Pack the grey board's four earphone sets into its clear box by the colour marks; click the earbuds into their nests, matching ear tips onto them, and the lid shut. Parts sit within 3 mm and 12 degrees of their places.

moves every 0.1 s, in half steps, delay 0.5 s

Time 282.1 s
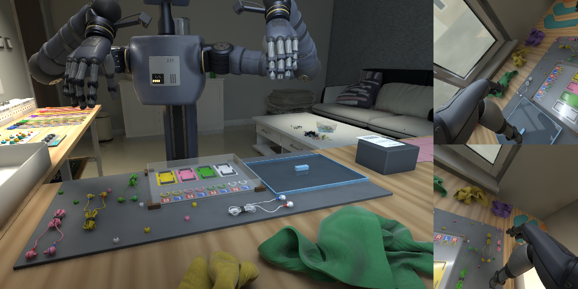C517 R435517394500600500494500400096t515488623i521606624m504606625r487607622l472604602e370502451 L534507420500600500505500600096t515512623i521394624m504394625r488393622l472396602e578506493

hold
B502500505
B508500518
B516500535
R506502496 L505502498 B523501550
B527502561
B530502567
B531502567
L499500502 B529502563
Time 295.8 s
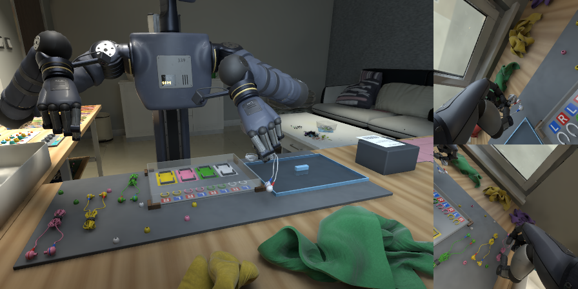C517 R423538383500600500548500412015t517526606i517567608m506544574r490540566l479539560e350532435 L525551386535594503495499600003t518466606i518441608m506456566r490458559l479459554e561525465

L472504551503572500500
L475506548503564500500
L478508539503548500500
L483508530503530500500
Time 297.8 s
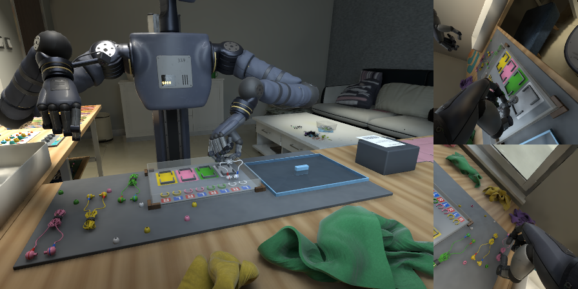C517 R423538383500600500548500412015t517526606i517567608m506544574r490540566l479539560e350532435 L506569421517594470594493534002t518466606i519442608m506456566r490459559l478460554e579531494

hold
Lt501496498i501504499m500500499r500499499l500499499
Lt501495498i501505499m500500498r500499498l500499498
hold
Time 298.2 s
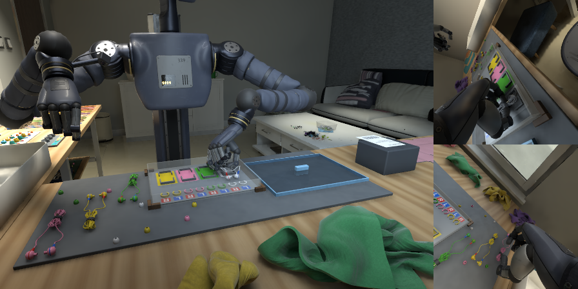C517 R423538383500600500548500412015t517526606i517567608m506544574r490540566l479539560e350532435 L504576425517594470594494534002t518467606i519442607m506456566r490459559l478460554e578534498

Lt501494497i501506498m500499498r499499498
Ll500500499
hold
Lm500500499r500500499
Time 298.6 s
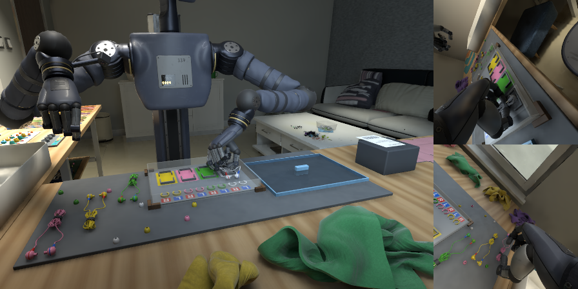C517 R423538383500600500548500412015t517526606i517567608m506544574r490540566l479539560e350532435 L504576425517594469594494534002t517466606i519442607m506456566r490458559l478459554e578534498

hold
L502508504
L503508506
hold
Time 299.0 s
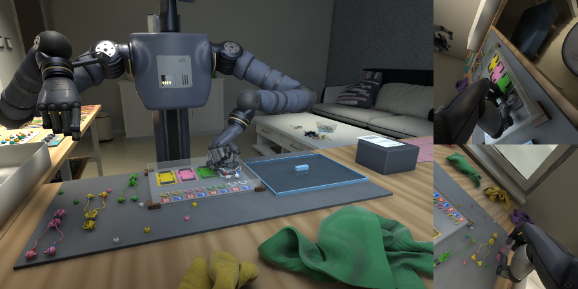C517 R423538383500600500548500412015t517526606i517567608m506544574r490540566l479539560e350533435 L504576425517594469594494534002t518466606i519443607m506455564r490457557l478459552e578534498

hold
hold
L500500500500500500500
hold
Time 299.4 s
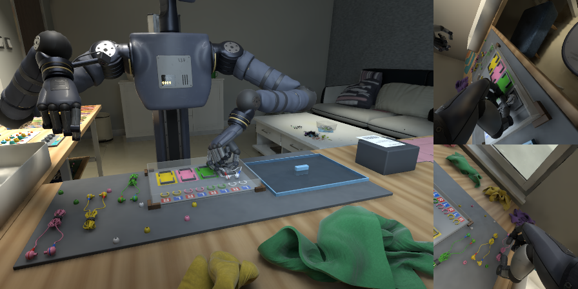C517 R423538383500600500548500412015t517526606i517567608m506544574r490540566l479539560e350532435 L504576425517594469594494534002t518466606i519443607m507455563r490457556l478459551e578534498

hold
hold
L500500500
hold
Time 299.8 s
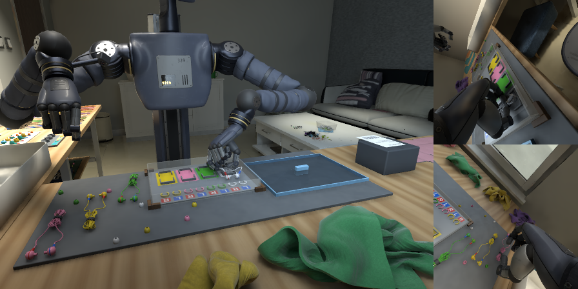C517 R423538383500600500548500412015t517526606i517567608m506544574r490540566l479539560e350532435 L504576425517594469594494534002t518466606i519443607m507455563r490457556l478459551e579534498

hold
hold
hold
Lt500497499i500503499
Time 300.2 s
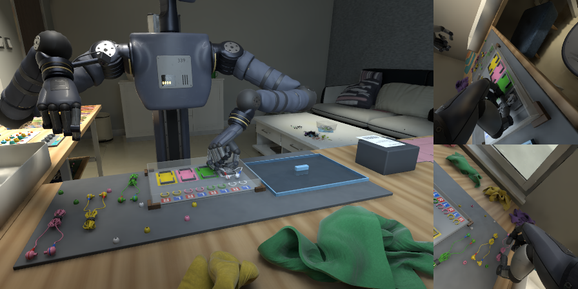C517 R423538383500600500548500412015t517526606i517567608m506544574r490540566l479539560e350532435 L504576425517594469594494534002t518466606i519443608m507455563r490457556l478459551e579534498

Lt500499500i500501500
Lt500501500i500499500
Lt500503500i500497500
Lt500504499i500496499
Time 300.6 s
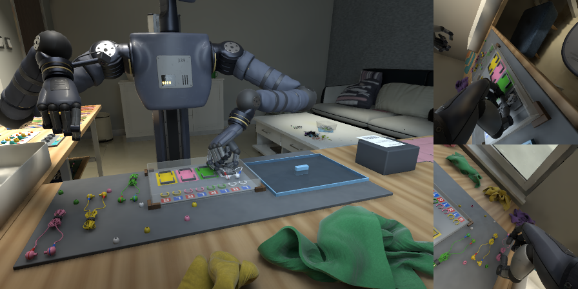C517 R423538383500600500548500412015t517526606i517567608m506544574r490540566l479539560e350532435 L504576425517594469594494534002t518466606i519442608m507455563r490457556l478459551e579534498

Lt500506501i500494500m500501502r500501502l500500501
Lt500502500i499494500m500501506
Lt499502500i499497500r500502506l501502505
Lt499501500i499498500m500500506r500501504l501501503
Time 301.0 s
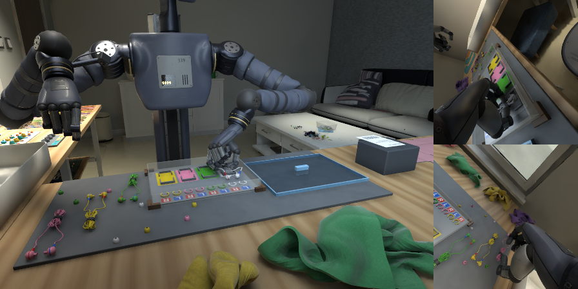C517 R423538383500600500548500412015t517526606i517567608m506544574r490540566l479539560e350532435 L504576425517594469594494534003t518467606i519442608m507455563r490457556l478459551e579534498

Lm500500506l501502504
Li500500501r500500502l501501503
Li500501500m500500503r500500502
Lt500501501r500500502
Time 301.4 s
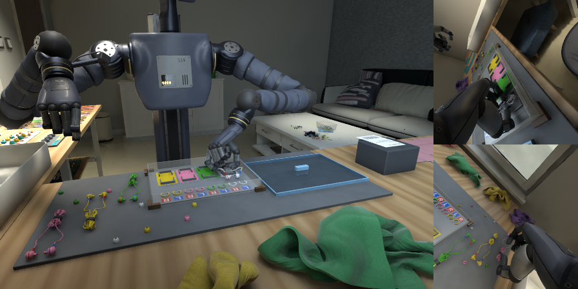C517 R423538383500600500548500412015t517526606i517567608m506544574r490540566l479539560e350532435 L504576425517594469594494534010t518471606i518436608m507456565r490458558l478459552e579534498

Rt500500501i500501502 Lr500500502l500500502
Rt500495508i498508510 Lr500500502
Rt501482517i497522517
Rt501470516i498528514
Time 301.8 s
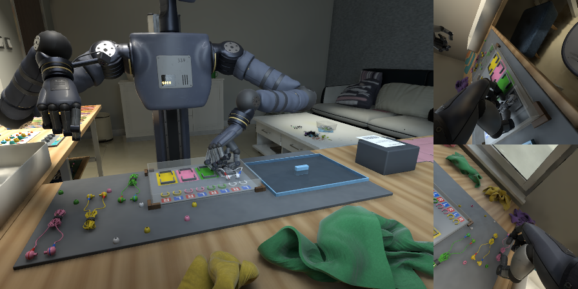C517 R423538383500600500548500412015t517526606i517567608m506544574r490540566l479539560e350532435 L504576425517594469594494534011t517471606i517434608m507456573r490459562l479461557e579534498

Rt497468508i500527505 Lr500501501
Rt498480501
Rt498491499i501508498
Rt499497499
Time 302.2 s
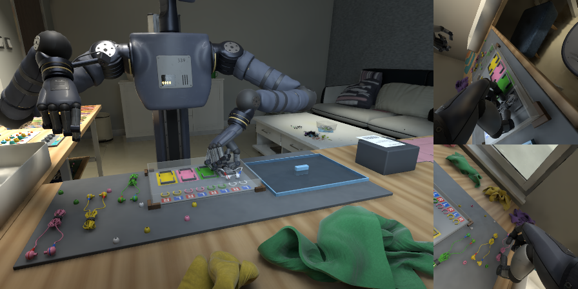C517 R423538383500600500548500412017t517525608i517570611m506544574r490540566l479539560e350532435 L504576425517594469594494534011t517471607i517435608m507456574r490459565l479461559e579534498

Lt500500499
hold
R501500501t500506501i500494502
R512512516495488506500t500515501i500482502 L501490501
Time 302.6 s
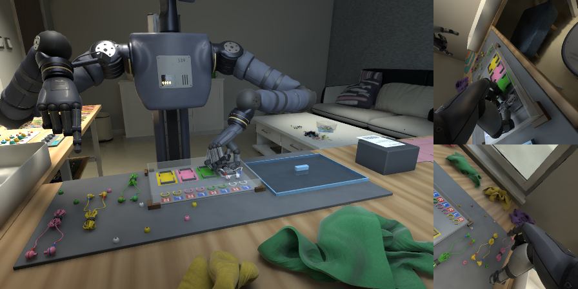C517 R423538383500600500548500412068t516491624i515603624m506544574r490540566l479539560e350532435 L504576425517594469594494534011t517471607i517435608m507456574r490460566l479461559e579534498

R526528540489472515500t500516501 L503480503501502499500
R541546562481450521500t500513500i500488500 L503472503t500501501
R550558576477428522500t500513500i500489500 L501470501
R547558579478416518500t500515500i500488500 L499478501
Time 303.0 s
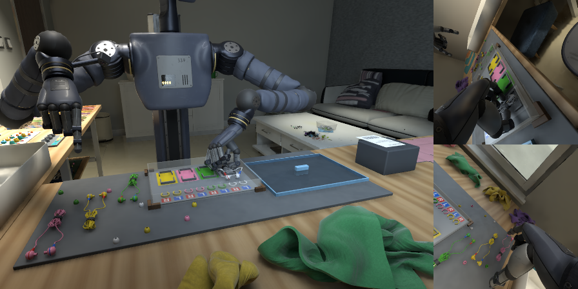C517 R423538383500600500548500412072t515488623i515606623m506544574r490540566l479539560e350532435 L504576425517594469594494534010t517471606i517435608m507456574r490460566l479461559e579534498

R541552571481412512500t500514500i500488500
R535546562486410506500t500510500i500488500
R531542555490412502500t500508500i500495500
R523536540492428500500t500501500i500494500
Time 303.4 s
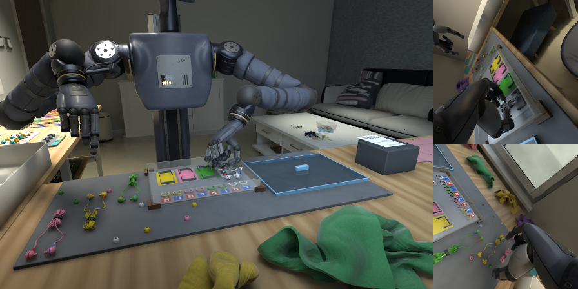C517 R428544390492599491565499424047t515505624i515588625m506544574r490540566l479539560e349534437 L505573426517594470594493533010t517471606i517435608m507456574r490460566l479461559e579532497

R515530525494450500500t500502500
R508518512499474499500
R503508506501490499500t501512498i501488497m500499498r500500498l500500498
Rt500501500i500498500m500499500r500500499l500500499
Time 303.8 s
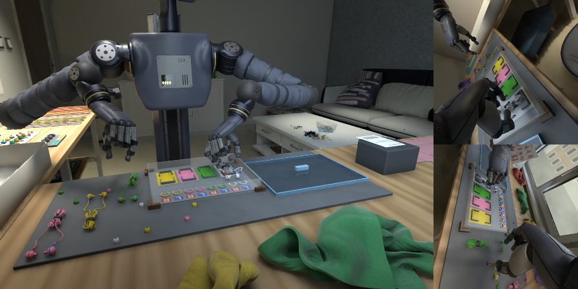C517 R437555405494595471598500478024t515521624i515574626m506544574r490540566l479539560e344534443 L504570426517594470594493533011t517472607i517435608m507456574r490460566l479461559e579531497

Rt499500500i499502500r500500501l500499500
Rm500500501r500500501l500500501
hold
hold
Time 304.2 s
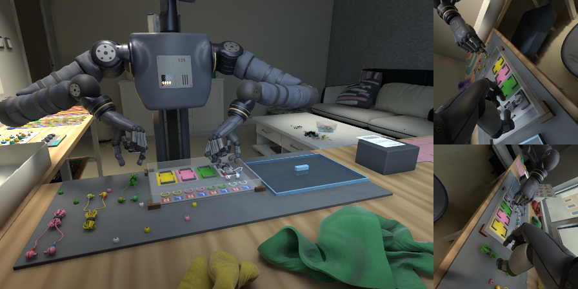C517 R441562411506594466599500517018t515524624i516568626m506544574r490540566l479539560e342533445 L504570426517594470594493533011t517472607i517435608m507456574r490460566l479461559e579531497

R499518499
R497536497500498500500
R496544499
R497540500500498500500
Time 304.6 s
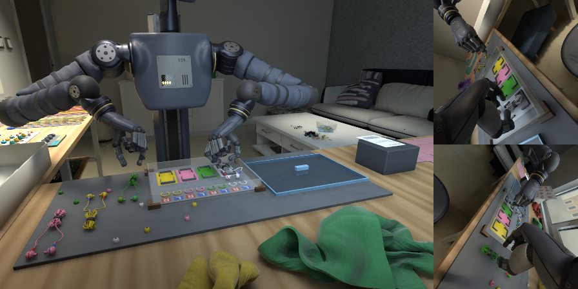C517 R441562411506594467598500518014t515526624i515567625m506543574r490540566l478539559e342533445 L504570426517594470594493533011t517472607i517435608m507456574r490460566l479461559e579531497

R499532501
R501522501
hold
R500502500
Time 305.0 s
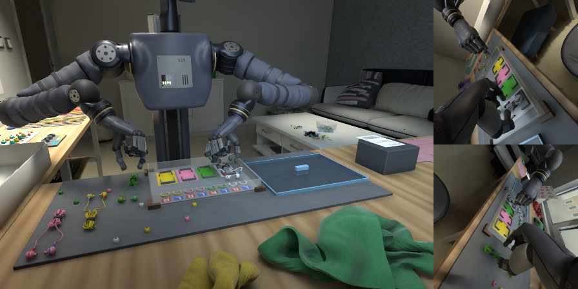C517 R441565411506594467598500519014t515526624i515567625m506543574r490540566l478539560e342534446 L504570426517594470594493533011t517472607i517435608m507456574r490460566l479461559e579531497

hold
hold
R500500500t500505500i500496500
hold
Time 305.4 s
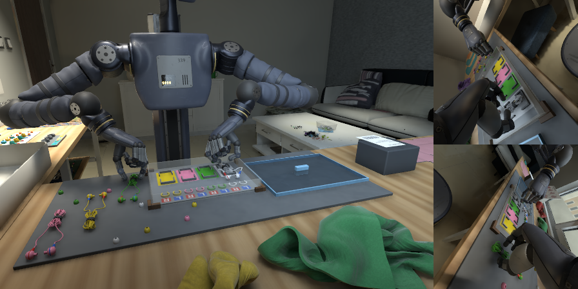C517 R440573411507594467598500520014t515526624i515567625m506543574r490540566l478539560e341536448 L504570426517594470594493533011t517472607i517435608m507456574r490460566l479461559e579531497

Ri500496500
Rt500504500i500496500
R500500500i500496500
Rt500503500i500495500
Rt500504500i500495500
Ri501495500
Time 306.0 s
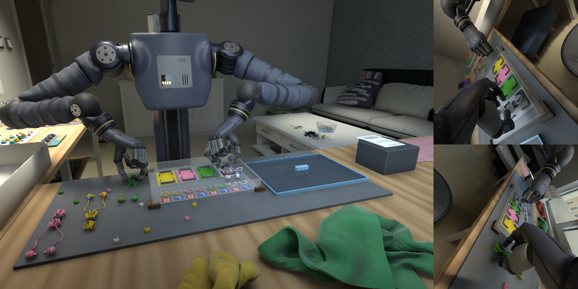C517 R440573411507594467598500519010t515530624i515565625m506543574r490540566l478539560e341536448 L504570426517594470594493533011t517472607i517435608m507456574r490460566l479461559e579531497

Rt501500500i500498500
Rt501504499i501495498m500500499r500500499l501500499
Rt501509497i502491496m500500497r500500497l501500497
Rt501511496i502489496
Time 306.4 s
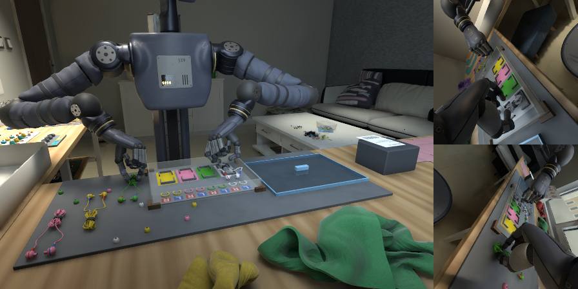C517 R440573411507594467598500519004t515533624i515560625m506543574r490540566l478539560e341536448 L504570426517594470594493533011t517472607i517435608m507456574r490460566l479461559e579531497

Rm500500497r500500497l501500497
Rt501511497m500500497r500500497l501500498
Rt501510497m500500497l501500498
Ri502489496m500500497r500500497l500500498
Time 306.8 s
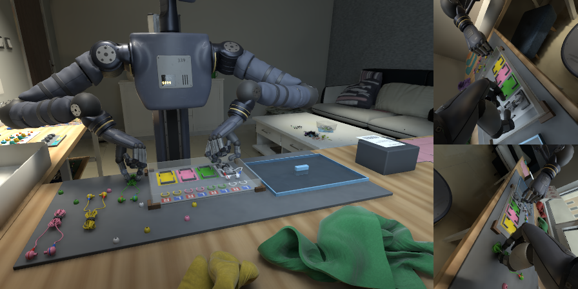C517 R441573411507594467598500520002t515534624i516558626m506543574r490540566l479539559e341536448 L504570426517594470594493533011t517472607i517435608m507456574r490460566l479461559e579531497

Rm500500497l500500498
R496500499
R486500498m500500497r500501497l500501498
R477500495 L500498500
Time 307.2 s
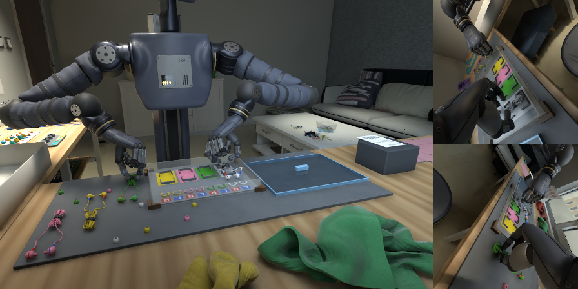C517 R440573411507594467598500519000t515535624i516557625m507544570r490540562l479539556e341536448 L504570426517594470594493533011t517472607i517435608m507456574r490460566l479461559e579531497

R477500495m500500497
R483500495
R491500498i501490497m500501498r499501499l500501499
hold
hold
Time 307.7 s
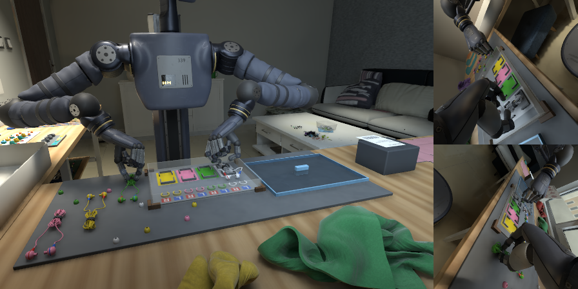C517 R439573410507594467598500519000t515535624i517557625m507544566r490540559l479540553e340535449 L504570426517594470594493533011t517472607i517435608m507456574r490460566l479461559e579531497

Rr500502499l500501500
hold
Rt501505498i501495498r500501500
Rt501500500i501500500r500499500l500499500
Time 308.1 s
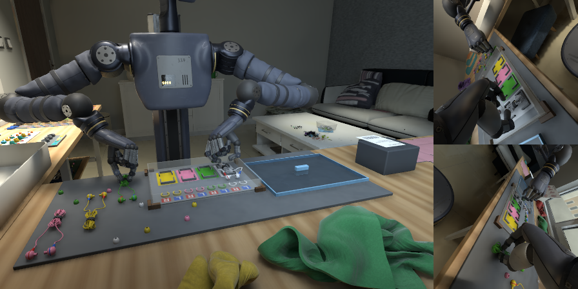C517 R436573409507594467598500519000t515535624i516557625m507544563r490541557l479541552e337531450 L504570426517594470594493533011t517472607i517435608m507456574r490460566l479461559e579531497

Rt500499500i500502500
Rt500498500i499503500r500499500
Rt500497500i499504500
Rt500492500i499508500m500500502r500499502l501500501
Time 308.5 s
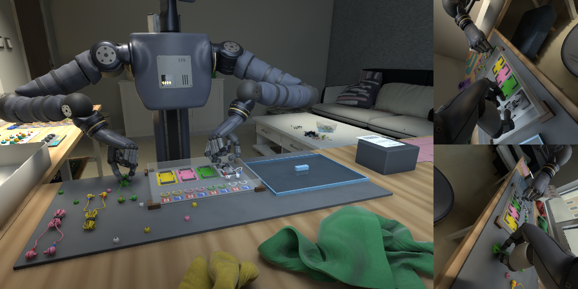C517 R436573410507594467598500520000t515535624i516557625m507545563r490543556l478542551e337531450 L504570426517594470594493533011t517472607i517435608m507456574r490460566l479461559e579531497

Rt500494500m500497504r500499506l501498503
Rm500499507l501499505
Rm500500504l500499503
Rm500500503r500500502
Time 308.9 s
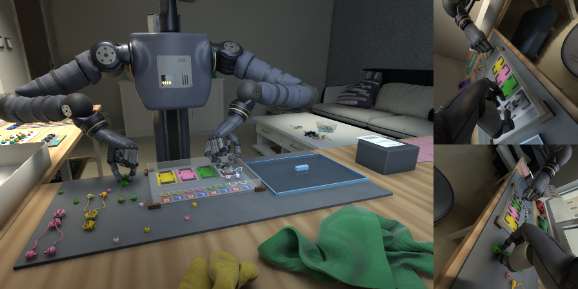C517 R436573410507594467598500519004t515533624i516559625m507545563r490542556l478541551e337531450 L504570426517594470594493533011t517472607i517435608m507456574r490460566l479461559e579531497

Rm500500502r500500502l500500502
Rr500500502
Rm500500502r500500502
Rm499500502r500500502l500500502
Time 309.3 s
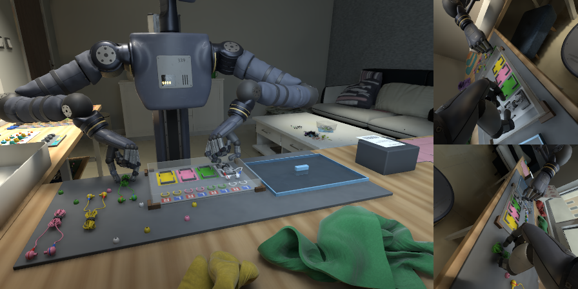C517 R436573410507594467598500519013t515527624i515567626m507543567r490541561l479539554e337531450 L504570426517594470594493533011t517472607i517435608m507456574r490460566l479461559e579531497

Rm499500502
R500486500m500500502
R500462500m500500502l501500501
R500446500m500501502
R500442500
R500456500
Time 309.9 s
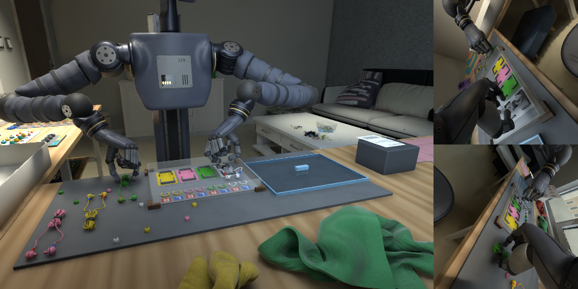C517 R436573410507594467598500519014t515527624i515568626m506543571r490541565l478539558e337531450 L504570426517594470594493533011t517472607i517435608m507456574r490460566l479461559e579531497

R500478500
hold
hold
hold
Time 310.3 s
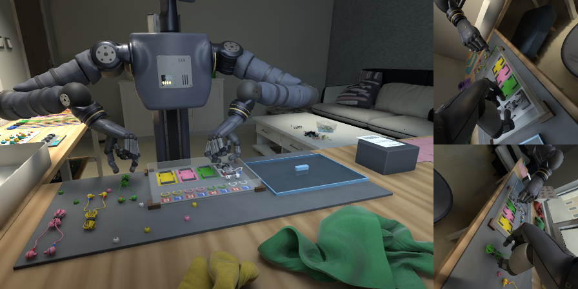C517 R436565410507594467598500519014t515527624i515568626m506543574r490541566l479539559e337529449 L504570426517594470594493533011t517472607i517435608m507456574r490460566l479461559e579531497

Rt500499500i500502500
Rt500491502i499511502
Rt500477502i499524501
Rt500468500i500532499
Rt501471497i501526496
Rt500482497
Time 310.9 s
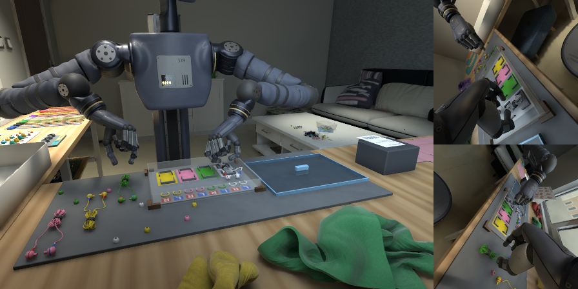C517 R436560410507594467598500519014t515527624i515568626m506543574r490541566l479539559e337527447 L504570426517594470594493533011t517472607i517435608m507456574r490460566l479461559e579531497

hold
hold
hold
hold
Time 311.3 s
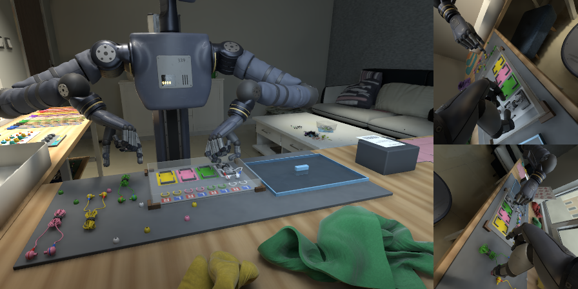C517 R436560410507594467598500519055t515500626i515596626m506544574r490541566l479539559e337527447 L504570426517594470594493533011t517472607i517435608m507456574r490460566l479461559e579531497

hold
Re495478493
Re490458488
Re490452488
Re490456491
Re495460490
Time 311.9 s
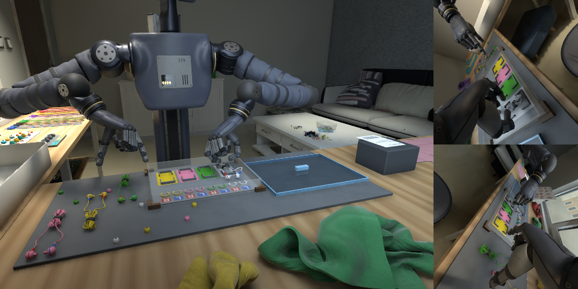C517 R436560410507594467598500519072t515488623i515605623m506544574r490541566l479539559e337527447 L504570426517594470594493533011t517472607i517435608m507456574r490460566l479461559e579531497

Re497466492
Re497466492
Re500468492
Re497472494
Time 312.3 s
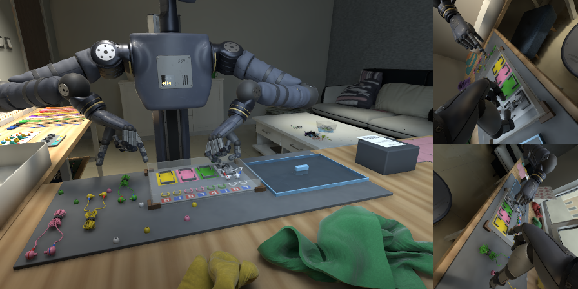C517 R436560410506594467598500520072t515488623i515605623m506544574r490541566l479539559e336521445 L504570426517594470594493533011t517472607i517435608m507456574r490460566l479461559e579531497

Re500474494
Re500476494
Re500476494
Re498478496
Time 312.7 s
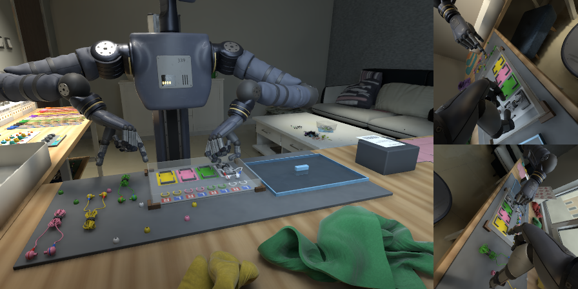C517 R436560410506594467598500519072t515488623i515605623m506544574r490541566l479539559e334513443 L504570426517594470594493533011t517472607i517435608m507456574r490460566l479461559e579531497

hold
hold
R500500500
hold
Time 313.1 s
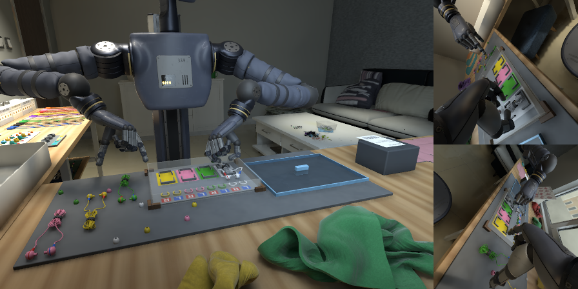C517 R436560410507594467598500519072t515488623i515605623m506544574r490541566l479539559e334507442 L504570426517594470594493533011t517472607i517435608m507456574r490460566l479461559e579531497

hold
hold
R502510491t500509501i499490502 L503478500
R504518484t500516501i499482498 L509456502501500501500
R502514489t500515498i500483495 L533446509507500504500
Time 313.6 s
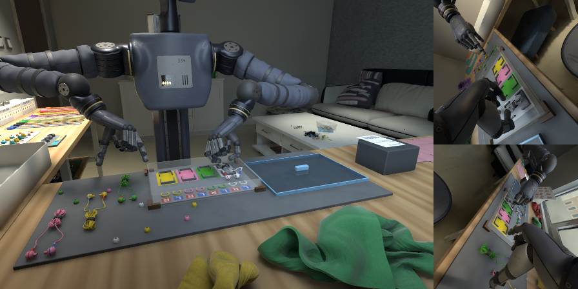C517 R436560410507594467598500519072t515488623i515605623m506544574r490541566l479539559e334504441 L504570426517594470594493533011t517472607i517435608m507456574r490460566l479461559e579531497

Rt500512493i500486487 L562452516514498508500
Rt501512485i502488485 L591460522522498512500
Rt501510485i502489489 L610470525526500516500
Rt501511489i501490495 L616476525528500517500
Rt501512495 L609480524527498514500
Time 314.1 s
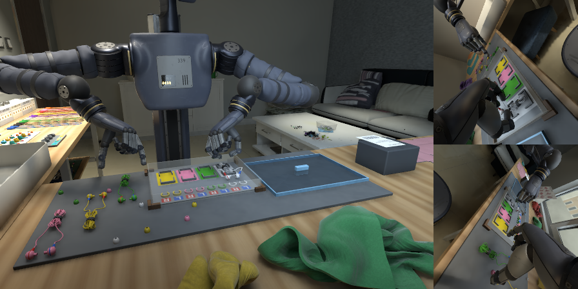C517 R436562408507594467598500519058t515496624i515595625m506544574r490541566l479539559e335505440 L505565426517594470594494533011t517472607i517435608m507456574r490460566l479461559e580529496

Ri500495500 L583484519520498510500
Rt500503500i500497500 L556488513513500507500
L529494507507500504500
Rt500499500 L510498501504500501500
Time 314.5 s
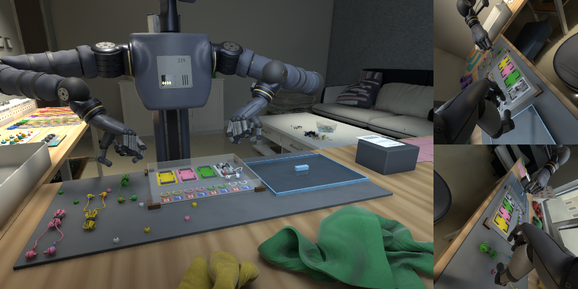C517 R436563408507594467598500520031t516514611i516576608m506544574r490541566l479539559e335505440 L523556431509598484594497533011t517472607i517435608m507456574r490460566l479461559e587520507

Rt500501500
Rt500503499i500496499m500500499
Rt500502500i500499500m500500501
Rt501504499i501496499m500500499r500500499l500500499
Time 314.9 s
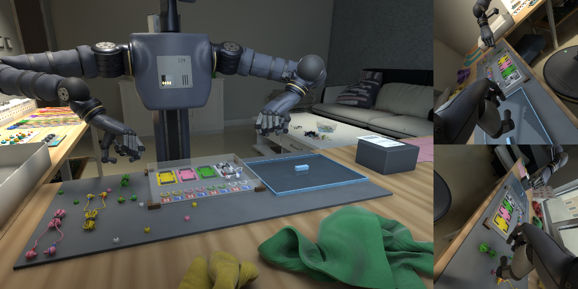C517 R436563408507594467598500519017t517525606i517569608m506544574r490541566l479539559e335505440 L540553436500600498594500533011t517472607i517435608m507456574r490460566l479461559e589515515

Rt501501500i500501500m500500501r500500501l500499500
hold
Rr500500501l500500501
hold
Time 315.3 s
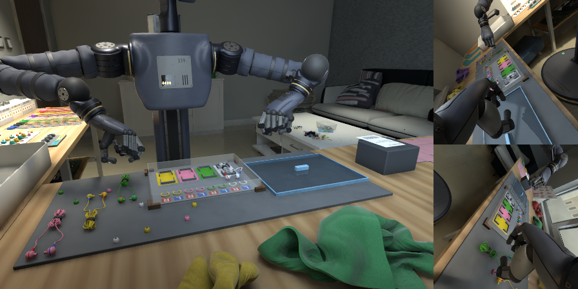C517 R436563407507594467598500519016t517525606i517567607m506544574r490541566l479539559e335505440 L542553436500600500594500533011t517472607i517435608m507456574r490460566l479461559e589515515

hold
R499522501500496500500
R497546500500492500500
R497558500500492500500
R499554501
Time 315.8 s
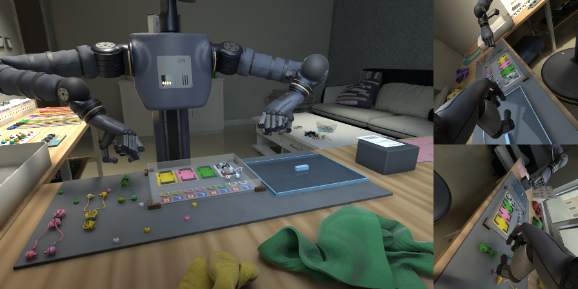C517 R436563408507594467598500519014t518527606i517567607m506543575r490540566l479539560e335505440 L542553436500600500594500533011t517472607i517435608m507456574r490460566l479461559e589515515

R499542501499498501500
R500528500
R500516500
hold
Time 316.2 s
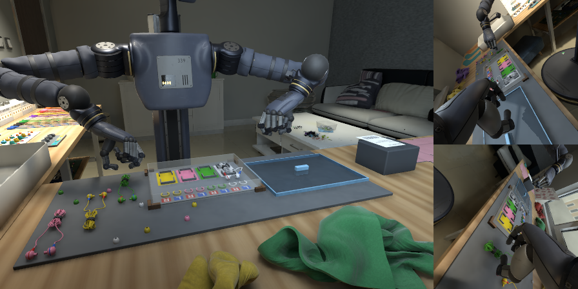C517 R436569408508594468597500523014t518527606i517567607m506543575r490541566l479539560e336507440 L542553436500600500594500533011t517472607i517435608m507456574r490460566l479461559e589515514

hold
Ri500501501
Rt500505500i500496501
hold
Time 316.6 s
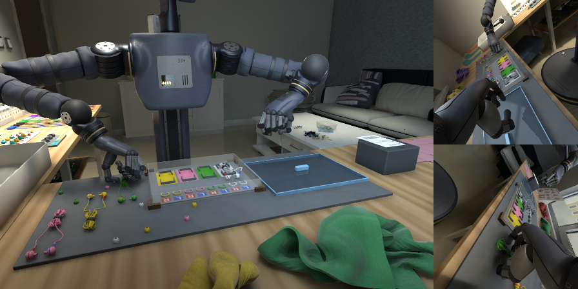C517 R436577408508594467597501525014t518527606i517567607m506543575r490541566l478539560e337510439 L542553436500600500594500533011t517472607i517435608m507456574r490460566l479461559e589515514

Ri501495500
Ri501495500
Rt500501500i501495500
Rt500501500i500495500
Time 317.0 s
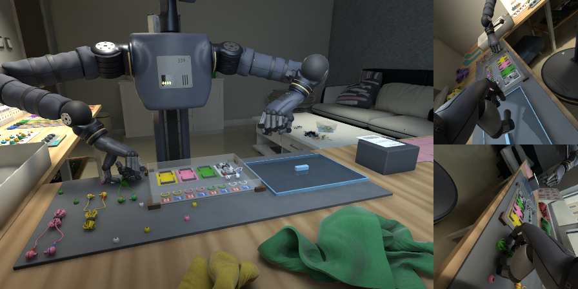C517 R436577408508594467597501524014t518527606i517567607m506543575r490541566l478539560e337510439 L542553436500600500594500533011t517472607i517435608m507456574r490460566l479461559e589515515

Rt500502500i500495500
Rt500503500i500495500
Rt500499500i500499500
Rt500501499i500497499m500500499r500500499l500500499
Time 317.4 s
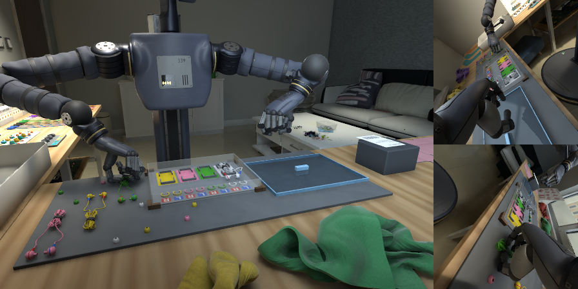C517 R436577408508594467597500525006t518532606i518562608m506543575r490541566l478539560e337510439 L542553436500600500594500533011t517472607i517435608m507456574r490460566l479461559e589515515

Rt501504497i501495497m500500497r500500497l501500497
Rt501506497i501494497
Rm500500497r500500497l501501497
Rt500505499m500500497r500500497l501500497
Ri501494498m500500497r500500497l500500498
